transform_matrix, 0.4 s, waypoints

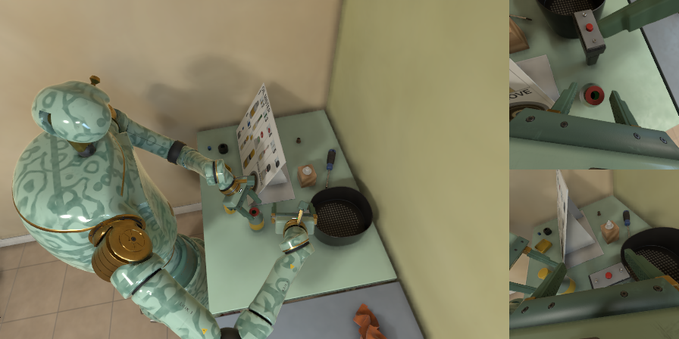R 522 -205 196, 38 76 -52, 89 -46 -2, 107. L 415 -124 139, 38 -40 -83, -73 -68 0, 60. Base. Camera 276 -597 1071, 19 55 -82, 90 -42 -8
right matrix: 0.259 0.886 0.383 0.522 0.456 -0.462 0.760 -0.205 0.851 -0.022 -0.524 0.196; gripper: 0.107
left matrix: 0.570 -0.731 0.376 0.415 -0.610 -0.683 -0.402 -0.124 0.550 -0.001 -0.835 0.139; gripper: 0.060
base: 0.000 0.000 0.000

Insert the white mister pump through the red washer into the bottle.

right matrix: 0.282 0.875 0.394 0.567 0.488 -0.484 0.726 -0.161 0.826 -0.012 -0.563 0.178; gripper: 0.088
left matrix: 0.653 -0.666 0.361 0.411 -0.562 -0.745 -0.358 -0.078 0.508 0.031 -0.861 0.151
